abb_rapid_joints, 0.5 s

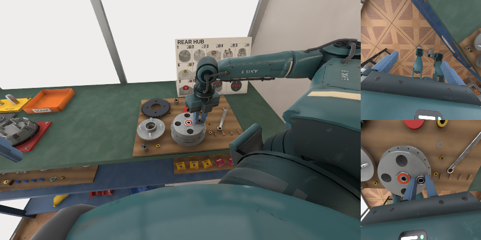R joints 109 81 -117 126 -93 82 -119, 339 -340 92, 0 0 -100, -29 -96 0, 23. L joints 106 48 -82 116 -71 103 -109, 377 177 261, 0 0 -100, 0 -100 0, 110. Torso joints 406. Base. Head -38 47. Camera 92 -49 484, 54 -42 -73, -61 -79 0
T_ROB_R: MoveAbsJ [109.4,81.5,-117.4,126.4,-92.7,81.8,-118.7], vmax, fine, tool0;
T_ROB_R: g_MoveTo 22.9;
T_ROB_L: MoveAbsJ [105.7,47.7,-81.6,115.6,-71.4,103.1,-109.1], vmax, fine, tool0;
T_ROB_L: g_MoveTo 110.0;
Set_torso [406.3];
Set_base [0.0,0.0,0.0];
Set_head [-37.9,46.6];

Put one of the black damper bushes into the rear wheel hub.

T_ROB_R: MoveAbsJ [109.4,81.5,-117.3,126.4,-92.7,81.8,-118.7], vmax, fine, tool0;
T_ROB_R: g_MoveTo 37.9;
Set_base [-0.2,0.0,0.0];
Set_head [-37.8,46.6];
